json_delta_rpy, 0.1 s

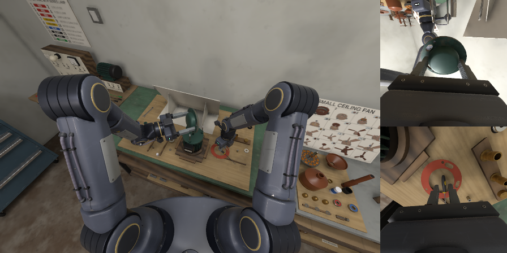R 468 -193 54, -1 0 -100, 59 -81 0, 23. L 461 5 308, 35 -94 -2, 93 34 15, 75. Base. Head 0 52. Camera 49 0 792, 62 0 -79, 0 -100 0

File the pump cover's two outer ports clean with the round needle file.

{"right": {"position": {"x": 0.3, "y": 0.0, "z": -7.2}, "rotation": {"roll": 0.0, "pitch": -0.2, "yaw": -0.3}, "grip": 0.19}, "left": {"grip": 0.59}}
